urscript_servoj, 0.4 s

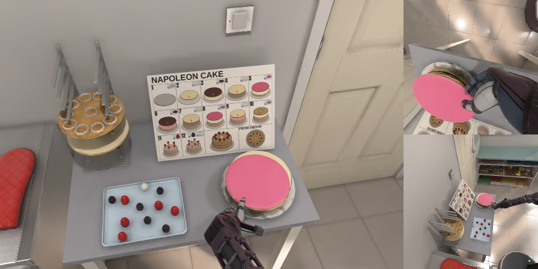R joints 96 66 -122 91 46 -40 -107, 586 -430 895, 93 -32 -19, -18 6 -98, 19, tips 12 24 104, 20 55 105, 5 55 106, -9 34 55, -19 33 49. Torso joints 630. Base. Camera 140 -344 1721, 65 4 -76, 5 -100 -1
servoj([1.6759, 1.1525, -2.1266, 1.5891, 0.8081, -0.6940, -1.8662])
rq_move(196)
set_thumb([0.012, 0.024, 0.104])
set_index([0.020, 0.055, 0.105])
set_middle([0.005, 0.055, 0.106])
set_ring([-0.009, 0.034, 0.055])
set_little([-0.019, 0.033, 0.049])
set_torso([0.630])
set_base([0.000, 0.000, 0.0000])

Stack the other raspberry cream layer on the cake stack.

servoj([1.6717, 1.1178, -2.1276, 1.5136, 0.8616, -0.6596, -1.9134])
set_middle([0.004, 0.055, 0.106])
set_little([-0.017, 0.033, 0.050])
set_base([0.000, 0.000, -0.0001])
